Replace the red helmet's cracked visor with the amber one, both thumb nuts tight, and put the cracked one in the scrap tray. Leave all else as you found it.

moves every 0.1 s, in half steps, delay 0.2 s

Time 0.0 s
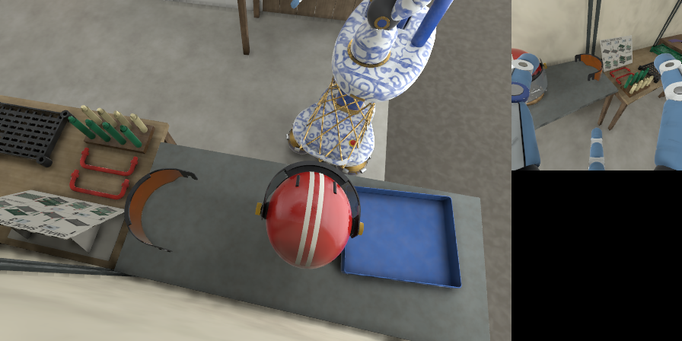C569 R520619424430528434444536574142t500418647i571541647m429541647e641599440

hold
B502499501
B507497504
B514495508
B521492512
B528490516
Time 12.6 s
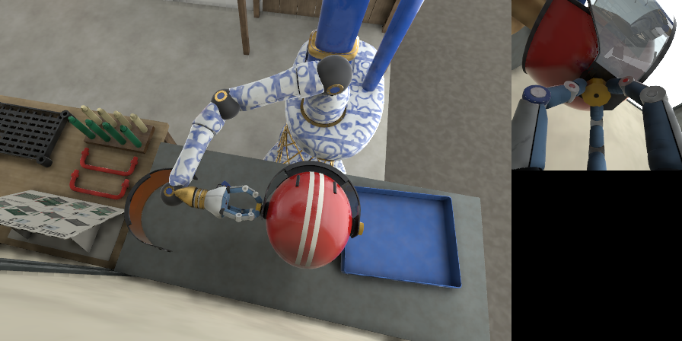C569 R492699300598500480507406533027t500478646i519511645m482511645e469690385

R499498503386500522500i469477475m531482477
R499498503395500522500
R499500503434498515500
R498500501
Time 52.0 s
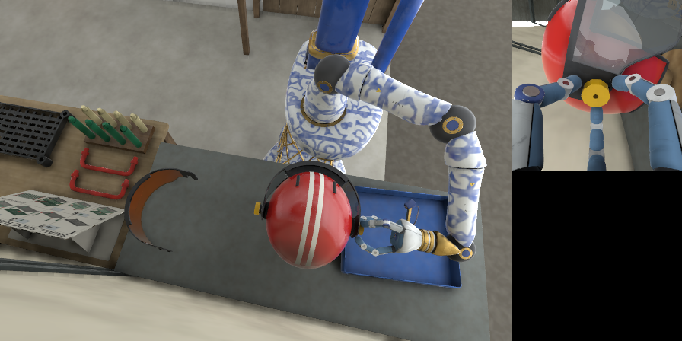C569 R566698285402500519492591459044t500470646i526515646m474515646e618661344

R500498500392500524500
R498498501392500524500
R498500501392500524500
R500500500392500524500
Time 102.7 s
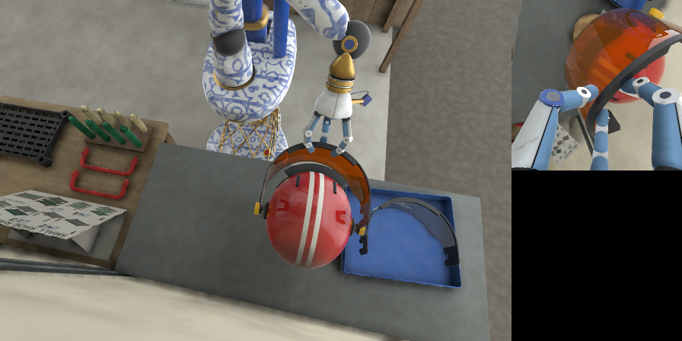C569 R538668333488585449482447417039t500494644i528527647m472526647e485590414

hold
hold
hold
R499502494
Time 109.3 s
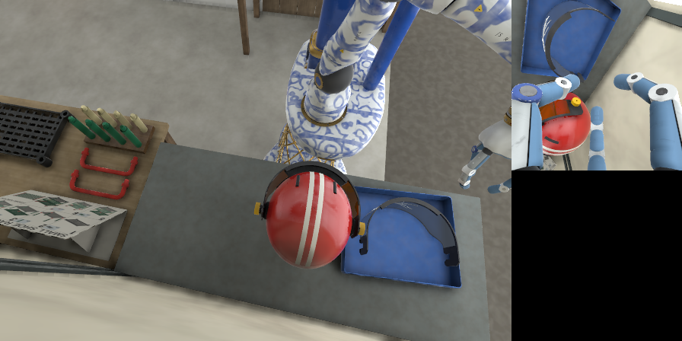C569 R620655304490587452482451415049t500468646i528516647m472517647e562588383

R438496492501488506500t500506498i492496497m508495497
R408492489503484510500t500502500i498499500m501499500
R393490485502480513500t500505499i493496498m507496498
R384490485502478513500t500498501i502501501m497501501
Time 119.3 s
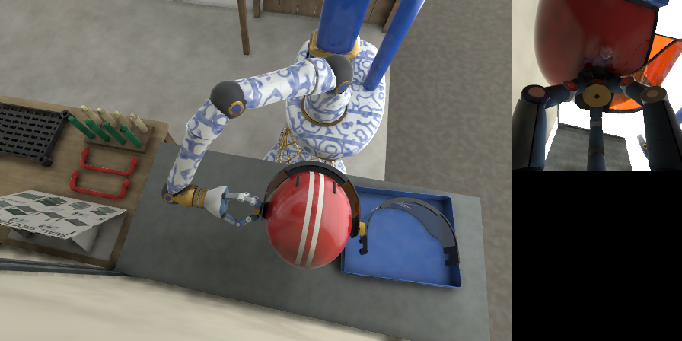C569 R492699301598500479520472594032t500476646i520512646m479511646e477651360

R500500500408502521500t500497500
R500500500396502524500i502501500m500503499
R500500500392500524500m500501499e486518527
R500498500392500524500t500499500i501501500m499501500
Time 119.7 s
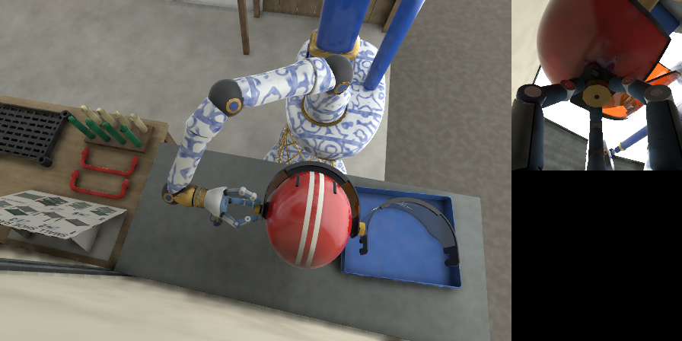C569 R492699301598499479521525594037t500473645i524513645m477513645e475652364

R500498500392502524500t500498501i502501501m498501502
R500498500392502524500m498501502
R500500500392502524500t500498501i501501501m498501501
R500500500392500524500i501501500m498501500e487528528
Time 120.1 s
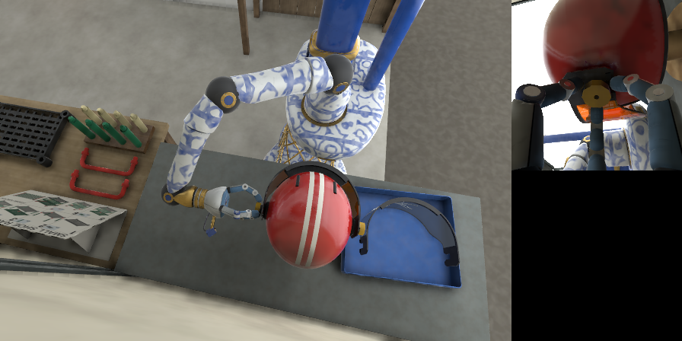C569 R492699301598500479510588547041t500472646i525514646m476514646e472656369

R501500502392500524500t500499500i501501500
R499500503392502524500t500499500
R500500500392502524500
R500498500392500524500
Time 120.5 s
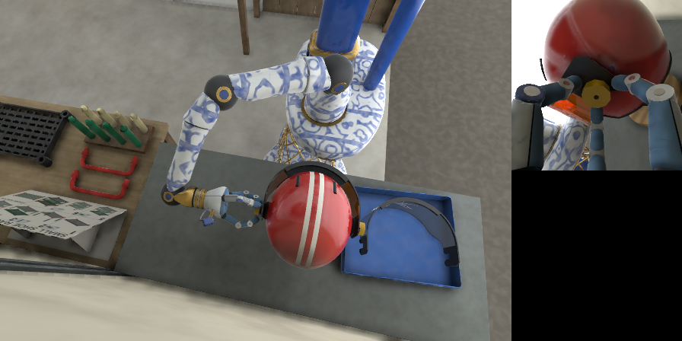C569 R492699301598500479492592461044t500470646i526515646m474515646e470662375

R500498500391500522500
R500500500392500521500e495538522
R500500500392500524500
R500498500392502524500
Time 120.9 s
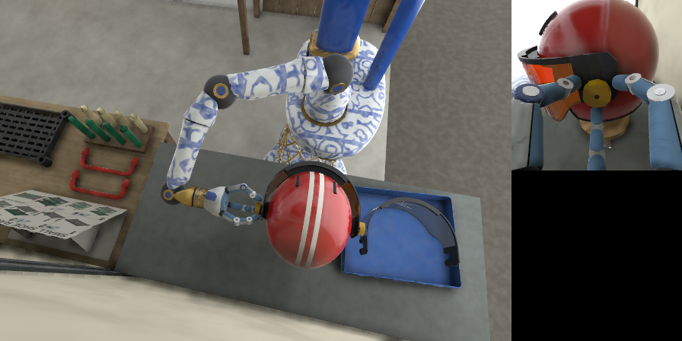C569 R492699301598500479481544412045t500470646i527515646m474515646e468668379

R500498500393502523500
R500500500393500523500e501550520
R500500500392500524500
R498500501392500524500
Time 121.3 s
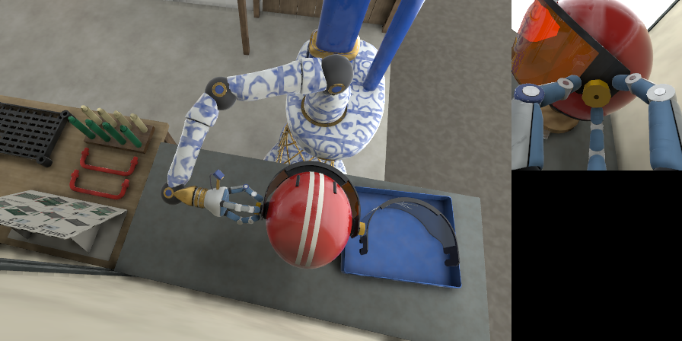C569 R492699301598501479480466408045t500470646i527515646m474515646e468677383

R501500502392500524500
R500500500392500524500
R500498500391500522500
R500498500391500522500e507532501
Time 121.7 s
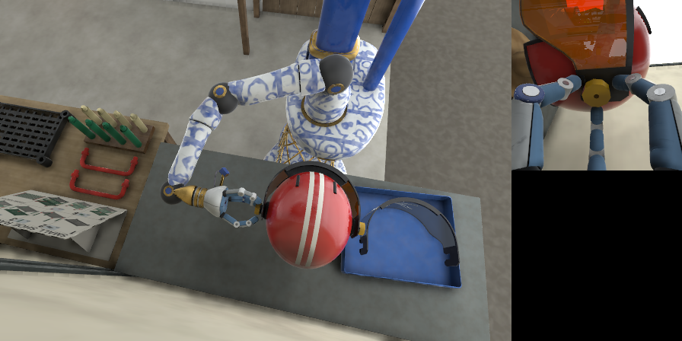C569 R492699301598501479494405471045t500470646i527515646m474515646e469686385

R500500500393502523500e503516501
R500500500393502523500e499496503
R501500502392500524500
R500500500392500524500
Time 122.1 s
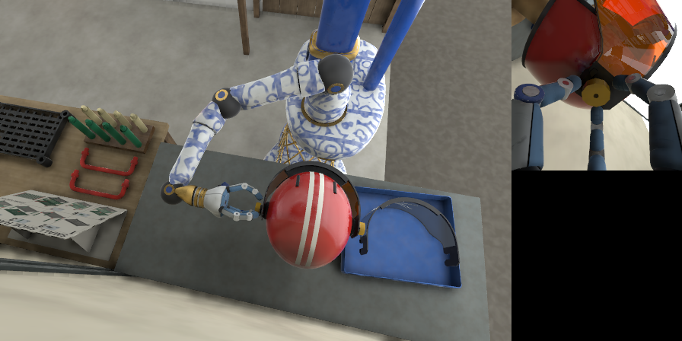C569 R492699301598500478510412547045t500470646i527515646m474515646e469689385

R500500500397500521500
R500500500435500514500
R500500500476500505500
hold
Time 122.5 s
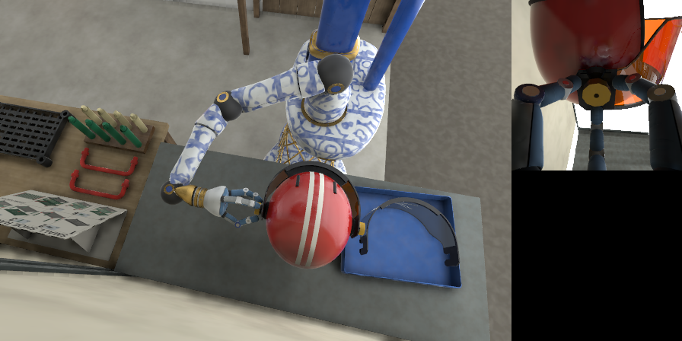C569 R492699301598500479519460590045t500470646i527515646m474515646e471695385

hold
R502498499504500500500t500503500i498499500m501499500
R502498499506500499500t500508500i493496500m506496500
R500500500510500497500t500511500i490495500m509494500
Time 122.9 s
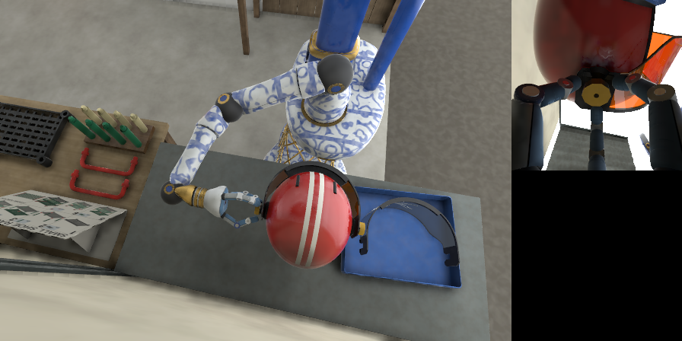C569 R492699301598500479520464591045t500470646i527515646m474515646e471695385

R500500500514500497500t500502499i497498499m503498499
R501500502524500495500t500510495i487493494m512493494
R501498502538500491500t500521489i475485484m523487485
R500498500566500485500t500528484i467482476m531482478
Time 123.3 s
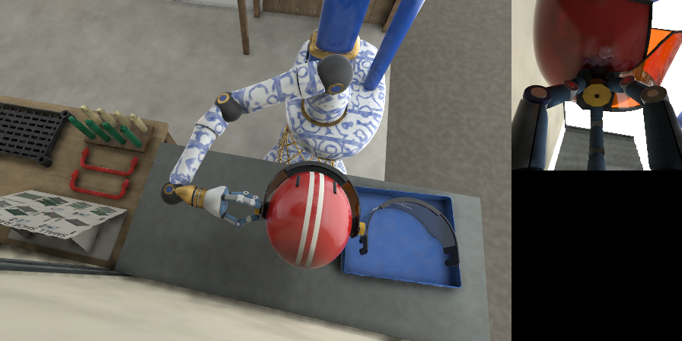C569 R492699301598500479519456588032t500475647i521512646m479512646e471694385

R498498501595500480500
R498498501609500478500m528482479
R498500501611500477500i468485477
R498498501612500474500
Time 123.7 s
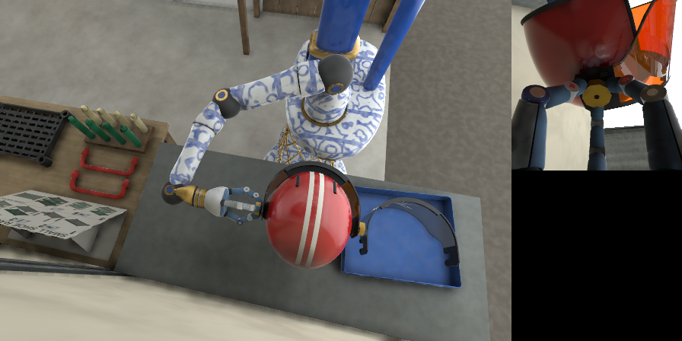C569 R492699300598500479510410543027t500478645i520509645m482511644e469686385

R498498501612500474500
R498498501613498476500
R498498501613498476500e500460487
R498500501613500476500
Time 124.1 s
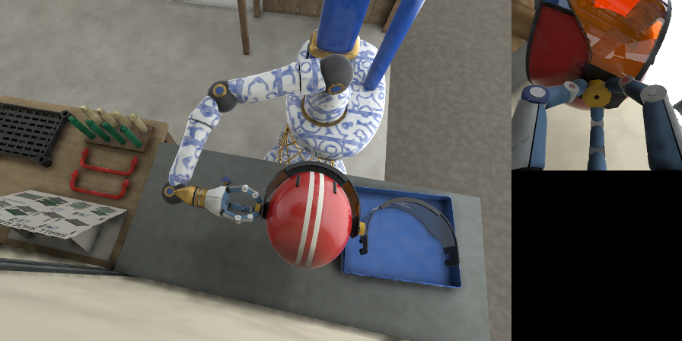C569 R492699301598500478494404474027t500478645i520509645m482511644e468676383

R498500501612500474500
R498500501612498474500
R497500499612498474500t500525486i468485478m528481479
R497500499611498477500
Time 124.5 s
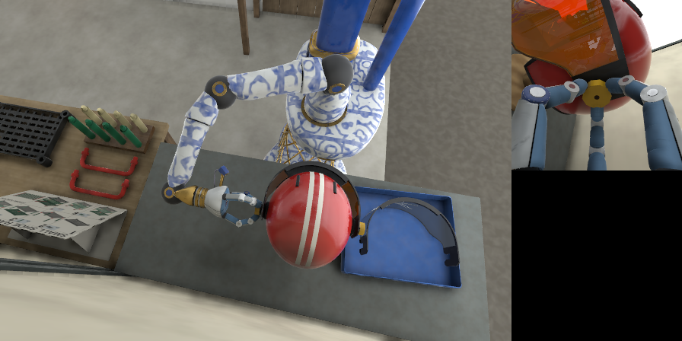C569 R492699301598500479480465408027t500478645i520510645m482511644e468668380

R498500501611498477500
R498500501613500476500e507472477
R498500501612500474500
R498500501612498474500
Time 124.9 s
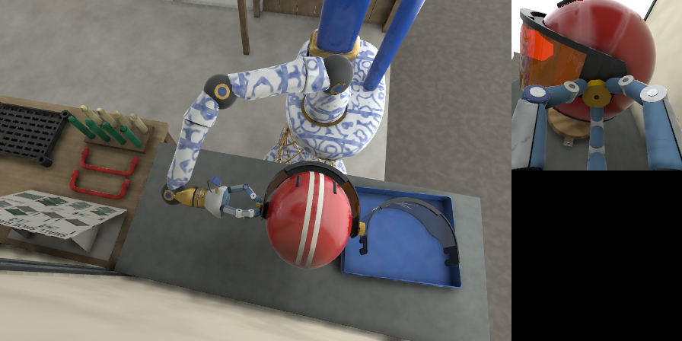C569 R492699301598501479481546413027t500478645i519510645m482511644e470660374

R497502499612498474500
R498500501612498474500
R498500501611498477500
R498502501611498477500i468486478m528481479e511486477
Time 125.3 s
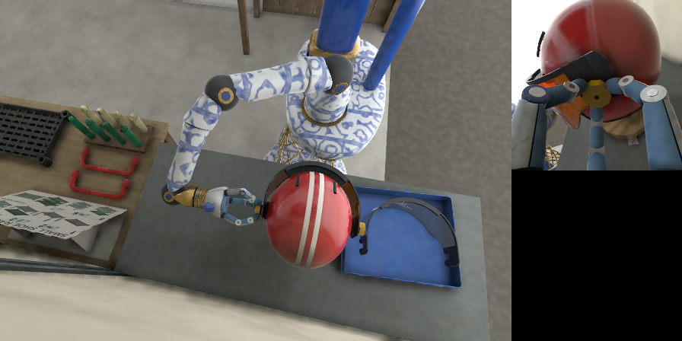C569 R492699301598500479495597475027t500478645i519510645m481511644e473655368

R498500501612500474500
R498502501614500473500
R496502502612498474500e508494485
R496500502610498475500e504498489
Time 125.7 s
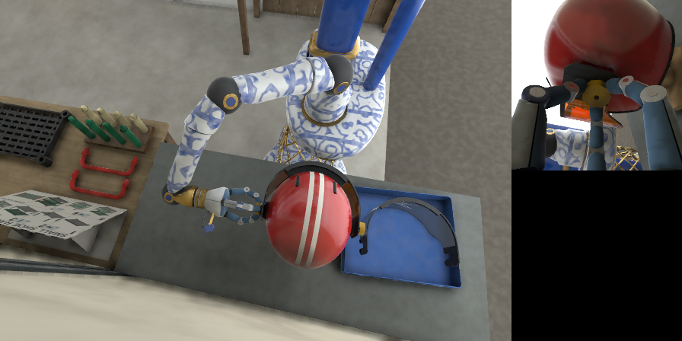C569 R492699301598499479510589544027t500478645i519511645m481511644e475652363

R498500501612498474500e501500502
R498500501613498476500
R496500502613498476500
R496500502612500474500e510492480
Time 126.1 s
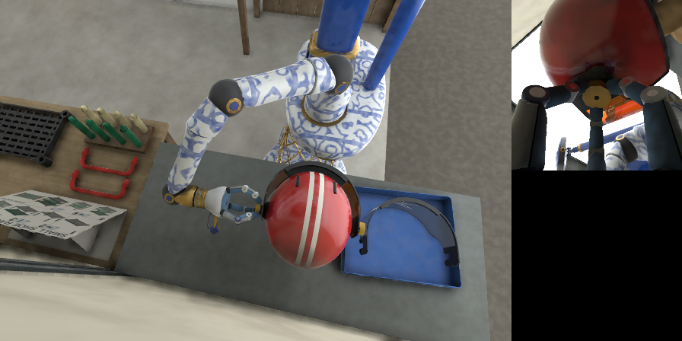C569 R492699301598499479521527594027t500478645i518511644m480510644e476651362

R496500502604500476500
R496500500568500485500
hold
hold
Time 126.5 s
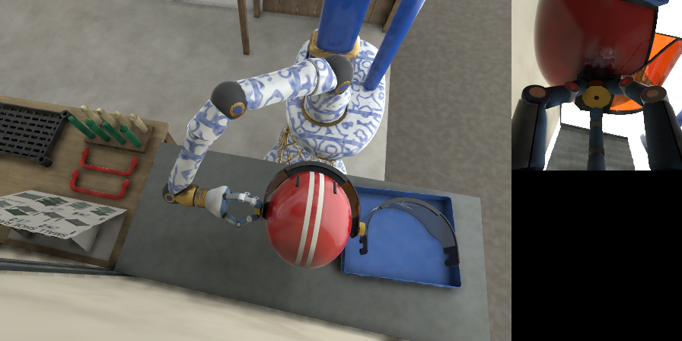C569 R493699301598500478519451585027t500479645i518511644m480510644e479649358

hold
R500500500500500500500
hold
hold
hold
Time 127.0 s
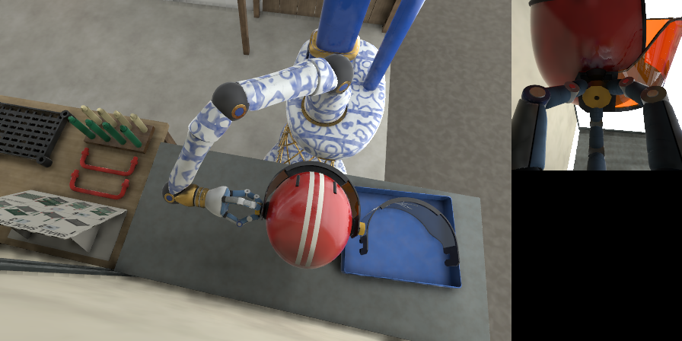C569 R493699301598500478518446582027t500479645i518511644m480510644e479649358

R500500500500500500500
hold
Ri469484478m530481478
hold
Rt500518491i477488486m522486486
R497500499496500500500t500505498i493496497m507496497
R496500500492500502500t500499500i501500500m500500501
R497498499488500503500t500499500i501500500m499500500
R497498499484500503500t500498500i501500500m499500500
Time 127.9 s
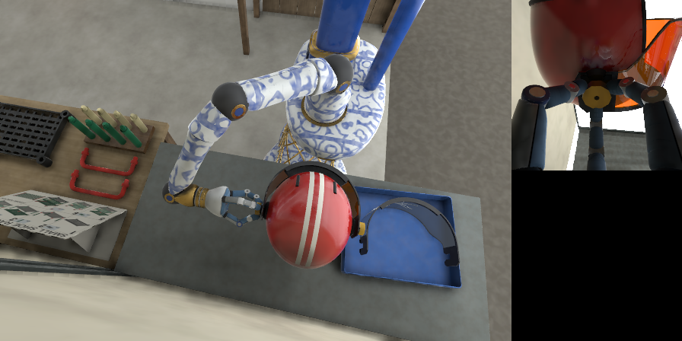C569 R492699301598500478518449584030t500477645i519512645m479511645e479649358

R498500501476500505500i501500499m499501499
R500500500460500509500t500498499i501500499m498501499
R502500499430500516500m499501500
R502500499404500522500t500499500e480516536
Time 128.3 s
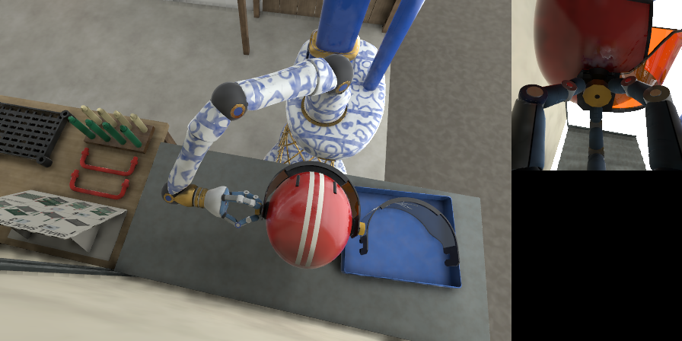C569 R492699301598500479520466592034t500475645i521513645m477512645e478650359

R501500502392502524500
R498498501389502523500
R500498500388502526500t500499500i502501501m499501500
R500500500388502526500t500498501m499501501e485520529
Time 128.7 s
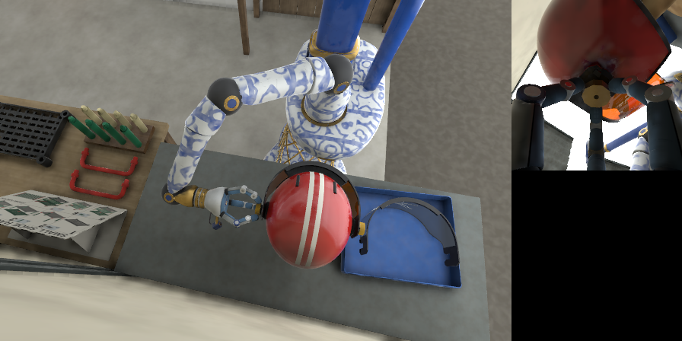C569 R492699301598499479519540589036t500474645i522513644m477513645e474653365

R501500502389500523500i503502501m498501501
R500500500387500524500t500497501i503501501m498502501
R500498500387502524500
R498498501389502523500i502501501e489528532
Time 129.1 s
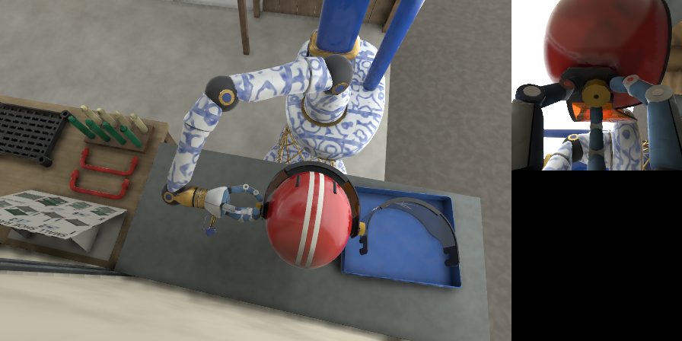C569 R492699301598500480507595531041t500472646i524514645m475514646e472658370

R500500500390502525500
R500500500388502526500
R500498500387500524500
R500498500389500523500t500499500
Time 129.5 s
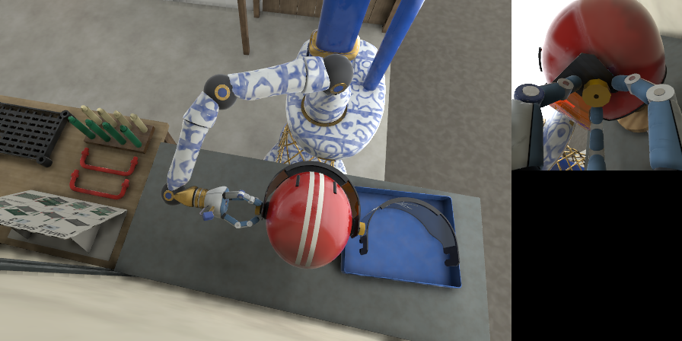C569 R492699301598500479489587452043t500470646i526515646m474515646e469663376

R500500500389502523500e493538523
R501500502388502526500
R498500501390500525500
R500500500390500525500
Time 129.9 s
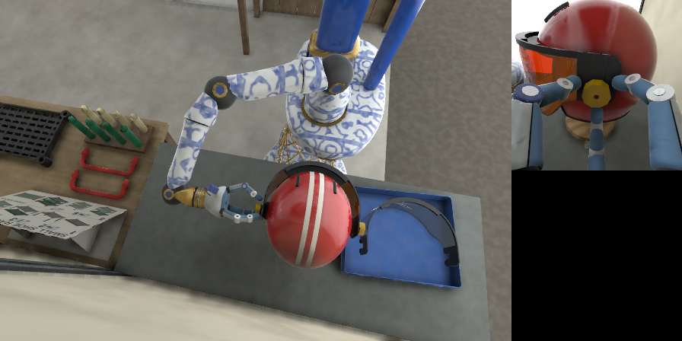C569 R492699301598500479479522405044t500469646i526515646m474515646e468671381

R500498500389500523500
R501498502387500524500
R500500500387500524500
R500500500389502523500
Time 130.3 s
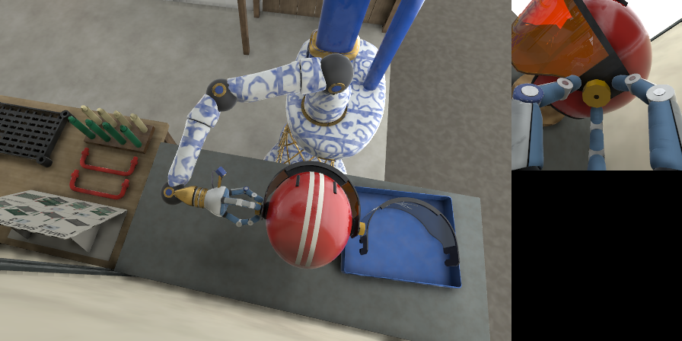C569 R492699301598500479483443420044t500469646i526515646m474515646e468679384

R500500500390502525500e504546509
R500500500390500525500
R500498500389500523500e507534501
R500498500389500523500e504518500
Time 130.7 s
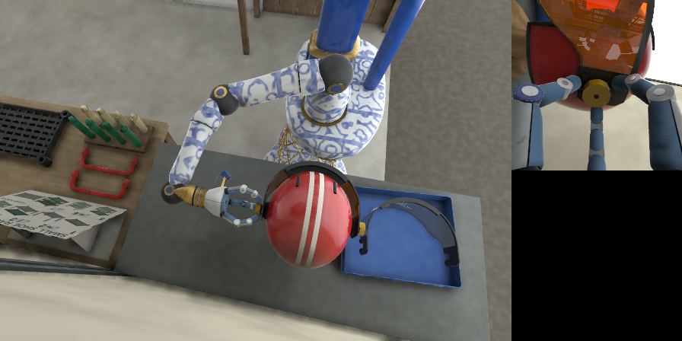C569 R492699301598500479498401487044t500469646i526515646m474515646e469688385

R501500502387500524500e502502504
R500500500387502524500
R500500500387502524500
R500500500400500522500
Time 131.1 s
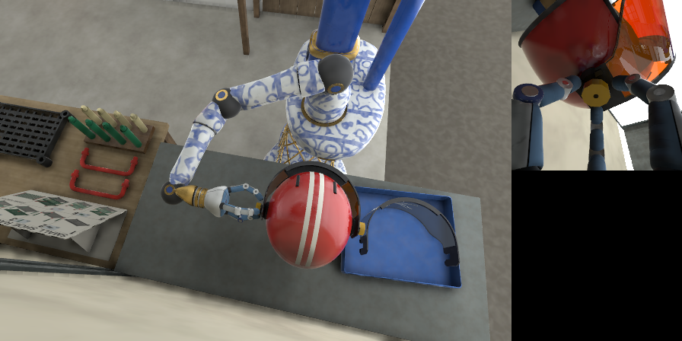C569 R492699301598500479514424564044t500469646i526515646m474515646e470691385

R500500500440500514500
R500500500478500504500
hold
hold
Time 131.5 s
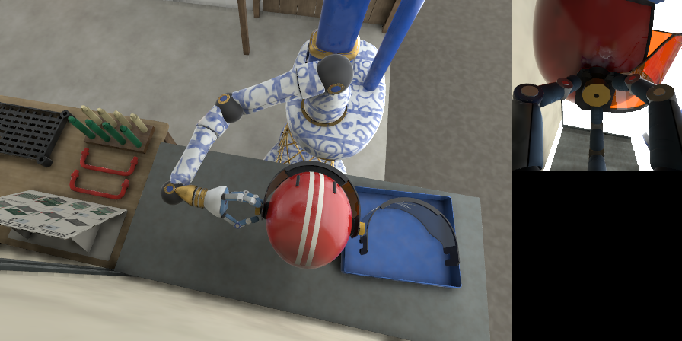C569 R492699301598499479520464591044t500469646i526515646m474515646e471696385

R500500500504500500500t500502500i498498500m502499500
R500498500506500499500t500508500i493496500m507496500
R500498500510500497500t500511500i491495500m509495500
R500500500514500497500t500503500i495497499m504498499
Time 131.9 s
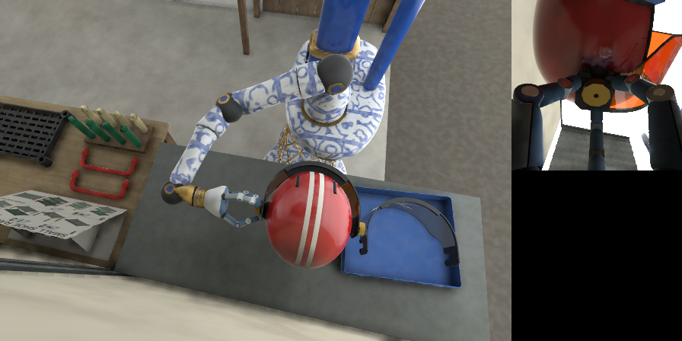C569 R492699301598500479519462590040t500472646i524514646m476514646e471696385

R500500500524500495500t500511495i485491492m514492493
R503500501539500492500t500521488i473484482m526485483
R500500500566500485500t500528484i467481475m532481476
R500500500595500480500
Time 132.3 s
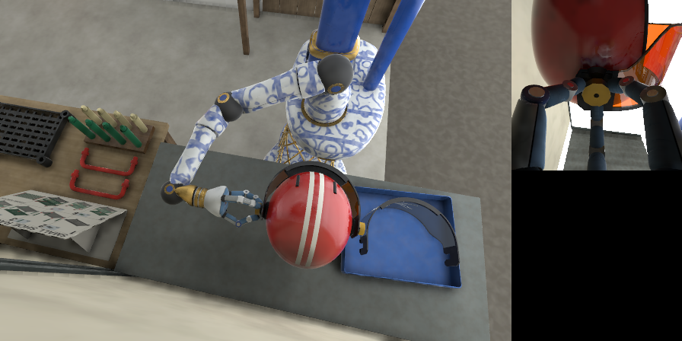C569 R492699301598500479518446582029t500477646i519511645m481511645e471694385

R498500501608500476500e491462500
R498500501613500476500
R498500501613500476500m531484478
R499500503613498476500
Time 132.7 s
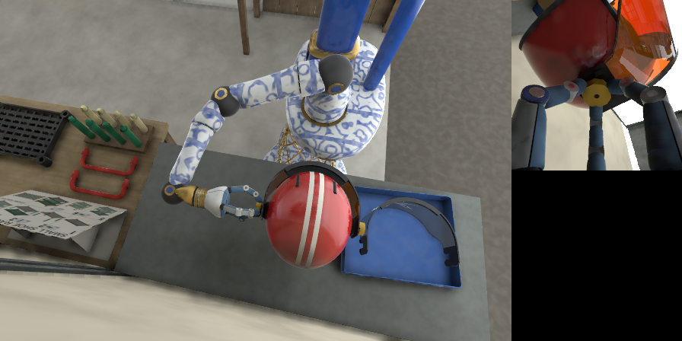C569 R492699300598500478503401513027t500478645i518511645m481510645e469685385

R499500503612498474500
R498498501612498474500e499460485
R499498503611500477500
R499498503611498477500
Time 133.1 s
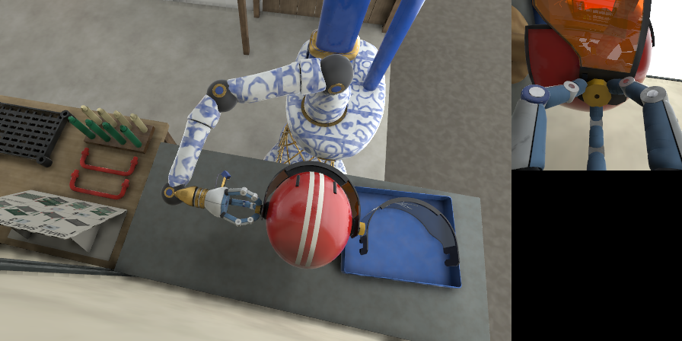C569 R492699300598500479488417445027t500478645i518512645m481510645e468676383

R500498500611498477500
R498498501612498474500t500525486i469479476m532484477e505466478
R498498501612500474500
R498498501611498477500
